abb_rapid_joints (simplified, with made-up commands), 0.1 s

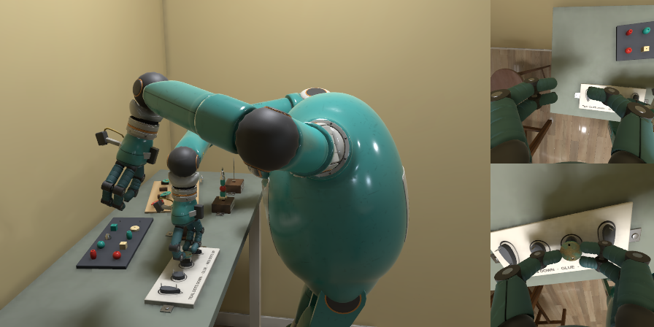R joints 98 -6 -75 70 -96 85 13, 313 233 38, 1 4 -100, -15 -99 -4, 24, tips 0 -23 130, 12 18 131, -12 17 130. L joints 79 104 -53 123 -85 88 -49, 388 399 233, 30 14 -94, 1 -99 -14, 40, tips 0 29 130, 12 -28 131, -12 -28 131. Torso joints 487. Base. Camera -1 1184 577, 16 -94 -30, -99 -17 -1
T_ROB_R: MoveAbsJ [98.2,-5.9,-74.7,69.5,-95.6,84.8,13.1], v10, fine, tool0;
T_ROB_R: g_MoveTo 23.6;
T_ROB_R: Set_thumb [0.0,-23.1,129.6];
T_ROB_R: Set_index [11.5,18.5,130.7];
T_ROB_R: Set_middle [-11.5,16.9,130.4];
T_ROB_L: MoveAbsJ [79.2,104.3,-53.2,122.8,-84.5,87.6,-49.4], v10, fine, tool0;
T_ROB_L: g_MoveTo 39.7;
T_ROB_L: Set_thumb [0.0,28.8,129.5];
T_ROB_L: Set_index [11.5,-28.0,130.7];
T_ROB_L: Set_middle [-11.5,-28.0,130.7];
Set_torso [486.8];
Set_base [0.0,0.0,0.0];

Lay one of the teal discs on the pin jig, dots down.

T_ROB_R: MoveAbsJ [98.2,-6.1,-74.7,69.3,-95.6,84.7,13.2], v10, fine, tool0;
T_ROB_R: g_MoveTo 8.7;
T_ROB_R: Set_thumb [0.0,-19.8,127.9];
T_ROB_R: Set_index [11.5,15.4,129.1];
T_ROB_R: Set_middle [-11.5,14.9,129.5];
T_ROB_L: g_MoveTo 39.9;
T_ROB_L: Set_thumb [0.0,29.0,129.6];
T_ROB_L: Set_index [11.5,-28.1,130.6];
T_ROB_L: Set_middle [-11.5,-28.1,130.6];
